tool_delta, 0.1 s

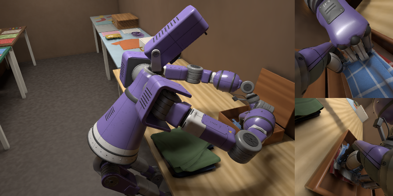R 481 767 979, 21 97 7, -30 0 95, 0, tips 14 42 123, 22 55 125, 4 55 125, -13 55 122. L 558 768 1003, 22 97 7, -30 0 95, 0, tips 16 -39 123, 21 -54 125, 4 -54 124, -13 -55 122. Base. Camera 820, -3 49 87, 100 5 0

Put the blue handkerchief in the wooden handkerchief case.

R500496499500500500530t501481502i499515501m500513501r501511500 L500495499500500500527t499515501i500485501m500487501r500487500 B500500500
